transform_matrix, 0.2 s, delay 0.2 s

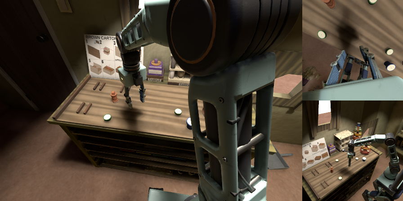R 433 278 156, 1 -1 -100, 69 -72 1, 56. Base. Head 8 45. Camera 1 146 605, 70 10 -71, 14 -99 0
matrix: 0.725 0.689 0.005 0.433 0.689 -0.725 -0.009 0.278 -0.002 0.010 -1.000 0.156; gripper: 0.056
base: 0.000 0.000 0.000
head: 0.136 0.786

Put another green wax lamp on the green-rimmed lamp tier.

matrix: 0.725 0.689 0.004 0.415 0.689 -0.725 0.000 0.367 0.003 0.003 -1.000 0.121
head: 0.137 0.788
